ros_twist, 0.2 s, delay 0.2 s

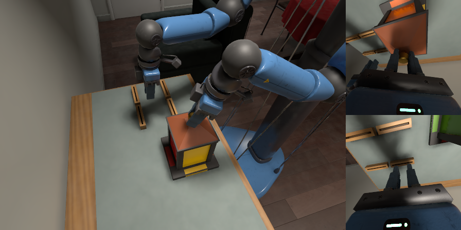R 588 -31 162, 9 0 -100, -3 100 0, 22. L 490 164 222, 32 -15 -94, 43 90 0, 27. Base. Camera 632 479 661, -16 -61 -78, -97 25 0

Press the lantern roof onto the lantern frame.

right_twist: {linear: {x: 0.000, y: 0.000, z: 0.000}, angular: {x: 0.00, y: 0.00, z: 0.00}}
right_gripper: {position: 0.022}
left_twist: {linear: {x: 0.005, y: -0.002, z: -0.024}, angular: {x: 0.00, y: 0.00, z: 0.00}}
left_gripper: {position: 0.000}
cmd_vel: {linear: {x: 0.000, y: 0.000}, angular: {z: 0.00}}
